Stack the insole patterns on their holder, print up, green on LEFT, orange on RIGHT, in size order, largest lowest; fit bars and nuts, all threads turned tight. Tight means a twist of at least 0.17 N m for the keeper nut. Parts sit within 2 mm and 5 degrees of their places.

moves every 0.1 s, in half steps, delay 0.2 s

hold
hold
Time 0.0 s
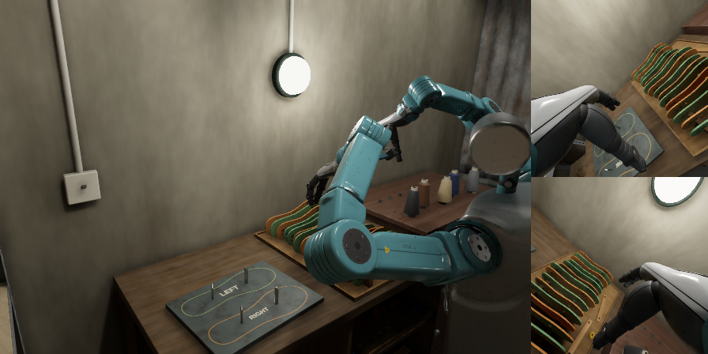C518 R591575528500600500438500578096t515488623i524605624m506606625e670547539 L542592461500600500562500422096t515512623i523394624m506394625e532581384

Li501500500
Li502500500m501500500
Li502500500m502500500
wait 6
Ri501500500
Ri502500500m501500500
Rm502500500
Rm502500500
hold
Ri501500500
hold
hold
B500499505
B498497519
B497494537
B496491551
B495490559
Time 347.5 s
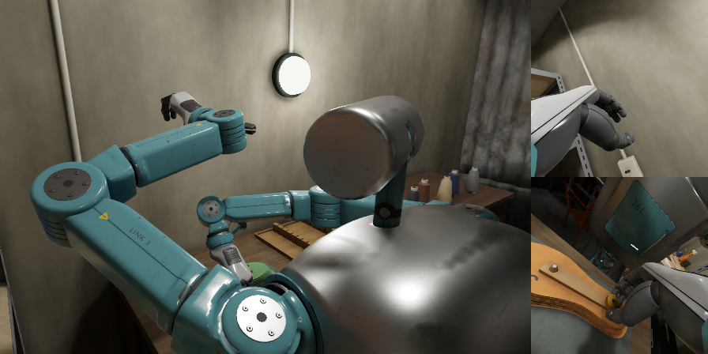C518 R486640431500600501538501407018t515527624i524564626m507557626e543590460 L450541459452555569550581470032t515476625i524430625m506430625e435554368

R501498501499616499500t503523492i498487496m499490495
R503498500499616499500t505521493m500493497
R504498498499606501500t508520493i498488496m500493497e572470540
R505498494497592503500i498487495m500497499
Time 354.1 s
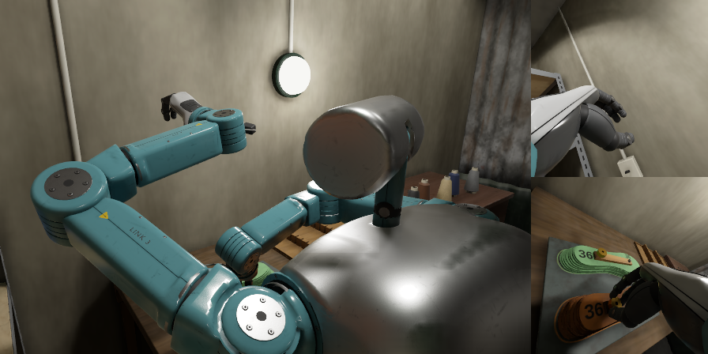C518 R487640432500600500509500600012t511530623i525557625m503558626e538585455 L450541459452555569550581470032t515476625i524430625m506430625e436554368

R501500499500496500500t503517495i497491497m501488495
R501500499500494500500t500502500i500499500m499498500
R501500499499494501500t500499500i501500500m499500500
R501500499497492500500i500501499m499501499
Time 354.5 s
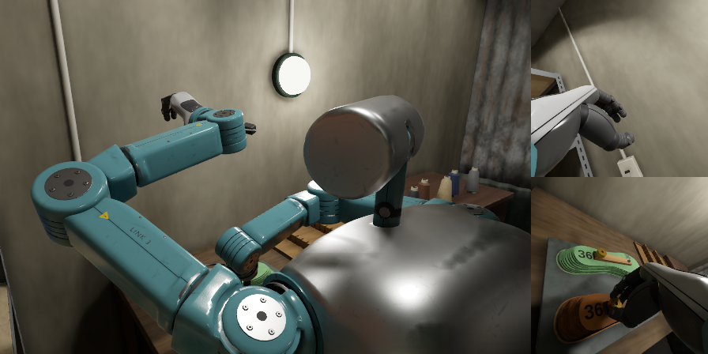C518 R487640432500600501507499600015t511529624i525558625m504560627e538585455 L450541459452555569550581470032t515476625i524430625m506430625e436554368

R501500499499490499500t500499499i500502499m499501499
R500500500500482500500t500498499i500502499m499502499
R500500500500446500500t501494500i500508500m500508499
R500500500500410500500t503496501i500509500m502508499e550468552
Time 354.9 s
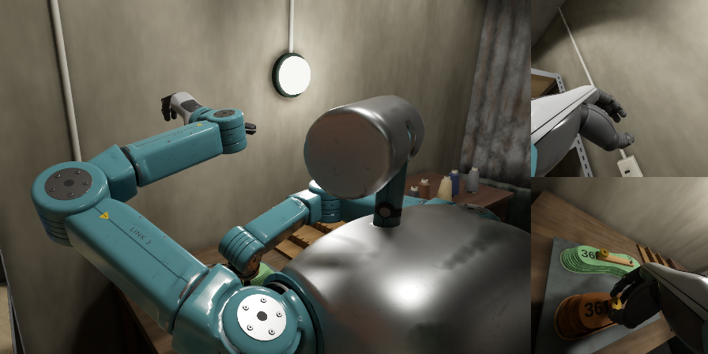C518 R487640432500600500499500600019t511527623i526561625m503562626e539585456 L450541459452555569550581470032t515476625i524430625m506430625e435554368

R500500500499390501500t503499502i498506501m503505500
R500500500499386501500e580474563
R500498500499386501500m502500500
R500498500500386500500t501501500
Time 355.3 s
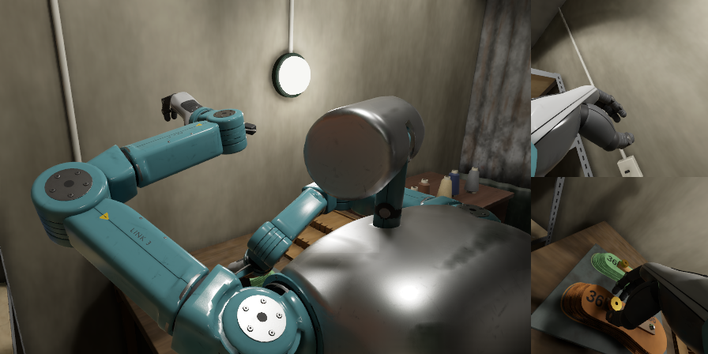C518 R487640432500600500432500573030t514524625i524569625m505569626e552579468 L450541459452555569550581470032t515476625i524430625m506430625e435554368

R500500500499388501500e577488539
R501500501497394500500e557476523
R500498500497408500500e533472511
R499498501497422503500
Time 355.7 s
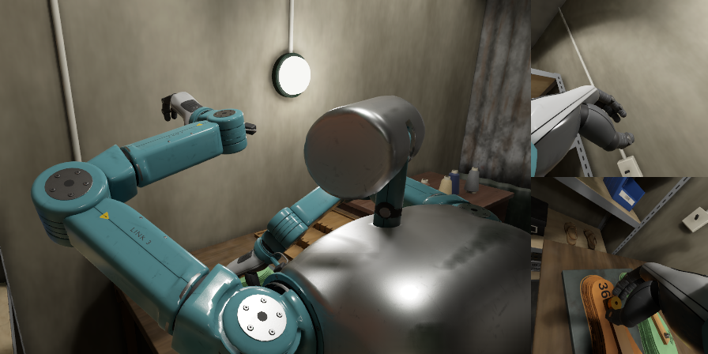C518 R488641431501600501400501501028t515525625i524569626m506569625e567576476 L450541459452555569550581470032t515476625i524430625m506430625e435554368

R497498503497428503500
R497498503499430501500
R497498500500428500500e492568501
R499500499500426500500e481596494
